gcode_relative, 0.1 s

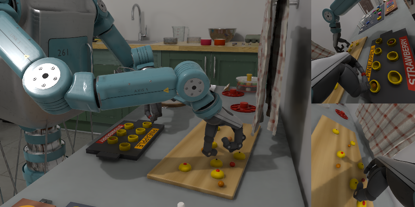R 658 -126 37, 0 0 -100, 74 68 0, 20, tips 17 22 107, 17 71 107, 6 43 74. L 411 39 43, 1 0 -100, -70 72 0, 3, tips 17 -32 106, 19 -56 108, 6 -43 71. Base. Camera 724 -769 346, -33 90 -27, 94 35 -1

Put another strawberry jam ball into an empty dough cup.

T1 G91 G1 X6.4 Y-0.8 Z0.0 A0.1 B0.1 C-0.7 S20.0
T2 G91 G1 X-16.0 Y-3.0 Z-0.8 A0.0 B0.1 C-1.0 S2.3
